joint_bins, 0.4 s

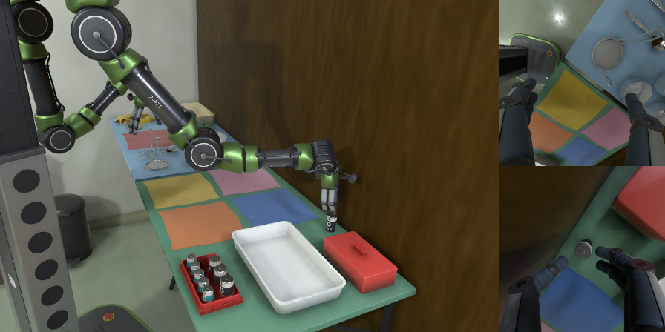R joints 41 32 60 41 -62 109, 624 -595 902, 19 -9 -98, -94 -29 -15, 40, tips 0 -29 145, 12 28 146, -12 28 146. L joints -6 -2 132 -10 -90 -168, 463 202 1026, 0 0 -100, 98 17 0, 126, tips 0 75 145, 12 -74 147, -12 -74 147. Torso joints 698. Base. Camera -408 -1111 1523, 70 60 -40, 66 -75 3

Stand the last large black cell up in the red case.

127 131 121 129 131 125 82 128 128 128 128 128 128 128 128 128 128 128 128 128 128 128 255 128 128 128 128 128 128 128 128 128 128 128 128 128
